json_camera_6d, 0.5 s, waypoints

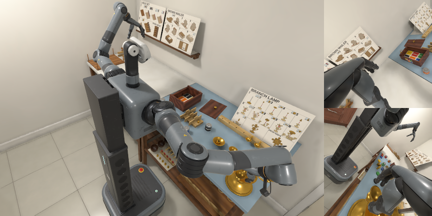R 363 305 848, 4 64 77, -63 -58 51, 55, tips 17 11 123, 27 82 125, 6 83 124, -13 40 66. L -197 -545 1390, -4 77 64, -90 25 -36, 96, tips 17 13 122, 29 -106 123, 6 -107 125, -18 -107 121. Base. Camera 966, 5 -77 -63
{"right": {"position": [0.363, 0.305, 0.848], "rotation": [-0.775, 0.505, -0.379, -0.630, -0.581, 0.515], "gripper": 0.055, "thumb": [0.017, 0.011, 0.123], "index": [0.027, 0.082, 0.125], "middle": [0.006, 0.083, 0.124], "ring": [-0.013, 0.040, 0.066]}, "left": {"position": [-0.197, -0.545, 1.390], "rotation": [0.434, 0.588, -0.683, -0.900, 0.246, -0.360], "gripper": 0.096, "thumb": [0.017, 0.013, 0.122], "index": [0.029, -0.106, 0.123], "middle": [0.006, -0.107, 0.125], "ring": [-0.018, -0.107, 0.121]}, "base": [0.000, 0.000, 0.000]}

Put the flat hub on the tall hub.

{"right": {"position": [0.377, 0.200, 0.880], "rotation": [-0.777, 0.498, -0.385, -0.629, -0.581, 0.517], "gripper": 0.049, "thumb": [0.017, 0.013, 0.123], "index": [0.027, 0.079, 0.125], "middle": [0.006, 0.081, 0.124], "ring": [-0.013, 0.041, 0.066]}, "left": {"position": [-0.197, -0.545, 1.390], "rotation": [0.434, 0.587, -0.683, -0.900, 0.244, -0.362], "gripper": 0.096, "thumb": [0.017, 0.013, 0.122], "index": [0.029, -0.106, 0.123], "middle": [0.006, -0.107, 0.125], "ring": [-0.018, -0.107, 0.121]}, "base": [0.000, 0.000, 0.000]}
